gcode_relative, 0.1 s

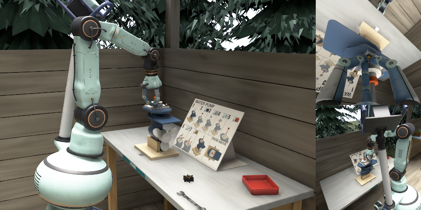R 302 56 998, 9 8 -99, -6 100 8, 6, tips 0 -12 146, 4 10 144, -10 -5 143. Base. Camera -430 -1376 1313, 46 87 -20, 88 -47 0

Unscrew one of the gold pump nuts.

G91 G1 X0.0 Y0.0 Z0.0 A0.0 B0.0 C0.0 S12.0
M100 (thumb) 0.0 -2.5 0.2
M100 (index) 1.7 1.2 -0.1
M100 (middle) -2.1 1.7 -0.1
